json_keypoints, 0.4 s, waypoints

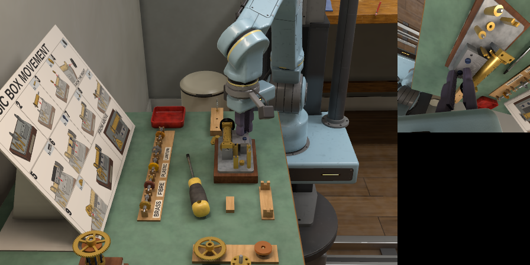R 495 -143 67, 0 0 -100, 66 -75 0, 13. Base. Camera 1441 -172 641, -85 -6 -52, -5 100 -4
{"arm": {"points": [494.8, -142.3, 187.1, 484.0, -130.2, 67.0, 505.7, -154.9, 67.1]}, "base": [0.0, 0.0, 0.000]}

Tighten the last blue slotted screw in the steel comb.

{"arm": {"points": [497.0, -137.7, 187.4, 480.9, -137.3, 67.4, 513.8, -138.2, 67.5]}}
